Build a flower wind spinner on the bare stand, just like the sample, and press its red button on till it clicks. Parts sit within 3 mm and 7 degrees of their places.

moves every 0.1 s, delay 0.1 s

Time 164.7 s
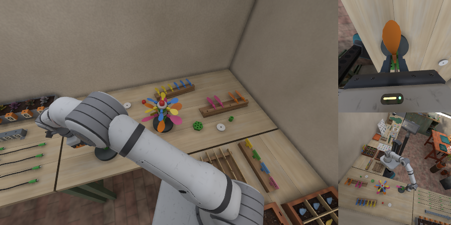C552 R404672329524597508472500596020e464568292 E511553

R501472500500500500506
R504459501500501500500
R512451505500503500500
R523448510500505500500
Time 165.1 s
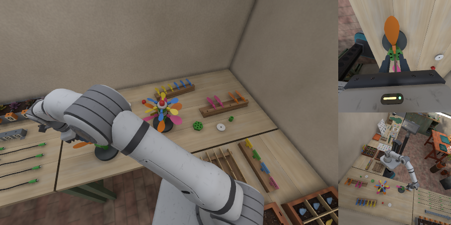C552 R406658329524597507473499596026e467562291 E511553

R534453515500508500500
R545462519500511500500
R552475522500513499500
R556485523500513499500
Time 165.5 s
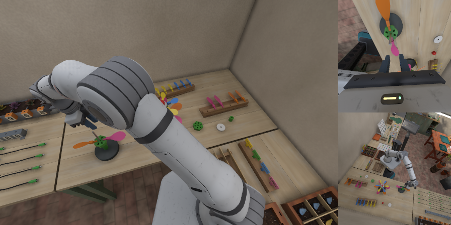C552 R422640336524597504486499599026e480548292 E511553

R558493524500514499500
R558498524500514499500
R558501524499514499500
R558502524500514499500
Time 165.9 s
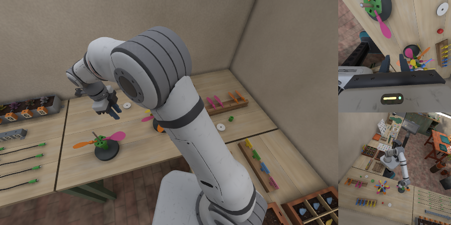C552 R447637347525597499506499600026e494538296 E511553

R558502524500514499500
R558501524500514499500
R558502524500514499500
R558502525500514499500
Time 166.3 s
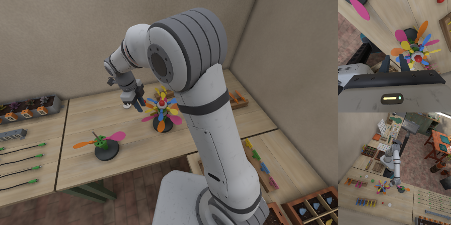C552 R472638358525597493528500596026e507534300 E511553

R558501524500514499500
R558501524500514499500
R558501524500513499500
R557502524500513499500
